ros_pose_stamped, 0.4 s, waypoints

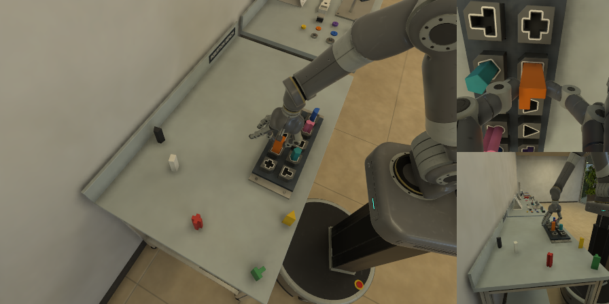R 419 -169 129, 0 -2 -100, 96 -29 1, 26, tips 0 -26 175, 30 103 174, 0 23 177, -30 95 176. Base. Camera 537 410 927, 7 -52 -85, -98 -19 3
pose: {position: {x: 0.4186, y: -0.1693, z: 0.1293}, orientation: {x: 0.803, y: 0.596, z: -0.006, w: 0.009}}
gripper: {position: 0.0261}
thumb: {thumb_x: 0.0000, thumb_y: -0.0261, thumb_z: 0.1753}
index: {index_x: 0.0303, index_y: 0.1027, index_z: 0.1736}
middle: {middle_x: 0.0000, middle_y: 0.0233, middle_z: 0.1773}
ring: {ring_x: -0.0303, ring_y: 0.0946, ring_z: 0.1761}
base: {forward: 0.0000, left: 0.0000, turn_left: 0.000}

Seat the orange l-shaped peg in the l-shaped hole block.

pose: {position: {x: 0.4179, y: -0.1691, z: 0.1197}, orientation: {x: 0.803, y: 0.596, z: -0.005, w: 0.009}}
gripper: {position: 0.0112}
thumb: {thumb_x: 0.0000, thumb_y: -0.0124, thumb_z: 0.1706}
index: {index_x: 0.0303, index_y: 0.1077, index_z: 0.1701}
middle: {middle_x: 0.0000, middle_y: 0.0030, middle_z: 0.1695}
ring: {ring_x: -0.0303, ring_y: 0.0943, ring_z: 0.1762}
base: {forward: -0.0001, left: 0.0000, turn_left: 0.000}
